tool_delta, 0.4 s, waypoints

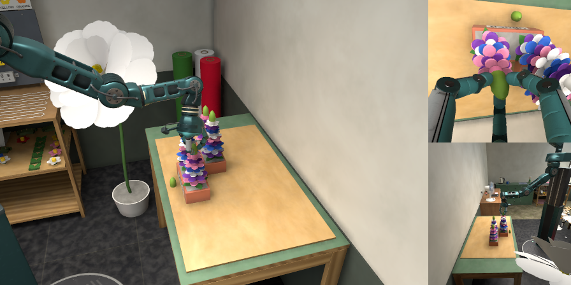R -85 738 1088, 4 98 20, 19 -21 96, 22, tips 0 -19 152, 16 9 152, -17 10 152. Base. Camera 1731, -1 55 84, 100 1 0

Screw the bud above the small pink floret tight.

R500502500500480595485t500514494i482489490m517489490 B500500500
